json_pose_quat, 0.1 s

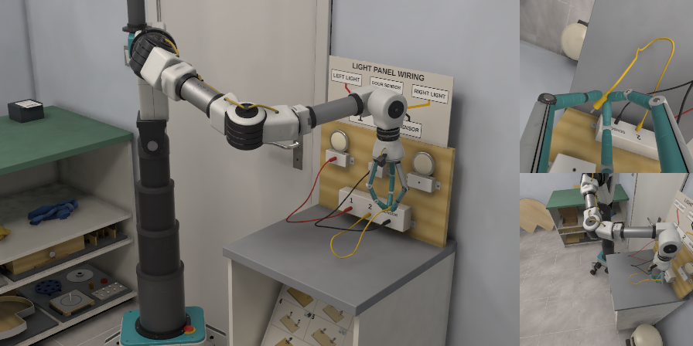R 648 -459 158, 9 6 -99, -52 85 0, 7, tips 0 -14 198, 7 4 198, -6 4 198. Base. Camera 101 -2185 927, 10 93 -35, 99 -11 0
{"arm": {"position": [0.648, -0.459, 0.158], "rotation": [0.049, -0.269, 0.962, 0.016], "gripper": 0.007, "thumb": [0.000, -0.014, 0.198], "index": [0.007, 0.004, 0.198], "middle": [-0.006, 0.004, 0.198]}, "base": [0.000, 0.000, 0.000]}

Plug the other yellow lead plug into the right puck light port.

{"arm": {"position": [0.679, -0.435, 0.182], "rotation": [0.061, -0.364, 0.929, 0.020], "gripper": 0.000, "thumb": [0.000, 0.000, 0.193], "index": [0.003, -0.005, 0.195], "middle": [-0.004, -0.007, 0.195]}}
